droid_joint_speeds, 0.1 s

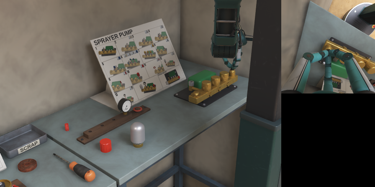R joints 54 19 86 -23 -73 -144, 316 -401 99, 0 0 -100, 1 100 0, 2, tips 0 -8 152, 9 5 152, -9 5 152. Torso joints 811. Base. Camera -556 896 707, 68 -59 -44, -67 -74 -3

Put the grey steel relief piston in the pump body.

[-0.02, -0.02, -0.09, -0.02, 0.09, 0.06, 1.00, 0.000, 0.000, 0.000, 0.000, 0.000, 0.000, 0.000, 0.000, 0.000, 0.000, 0.000, 0.000, 0.00]
